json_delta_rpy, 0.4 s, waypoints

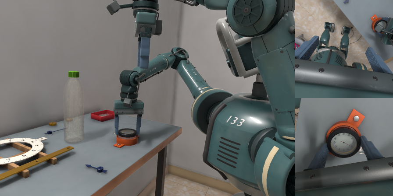R 379 -262 45, 0 -1 -100, 99 15 0, 73. L 350 -45 318, 0 0 -100, 0 -100 0, 110. Base. Camera 391 535 330, -10 -98 -18, -99 9 6

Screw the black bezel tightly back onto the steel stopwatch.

{"right": {"position": {"x": 1.1, "y": 1.2, "z": 2.0}, "rotation": {"roll": 0.5, "pitch": -0.3, "yaw": -43.7}, "grip": 0.57}, "left": {"position": {"x": 0.2, "y": 0.7, "z": -0.2}}, "base": {"forward": -0.1, "left": 0.1, "turn_left": 0.0}}
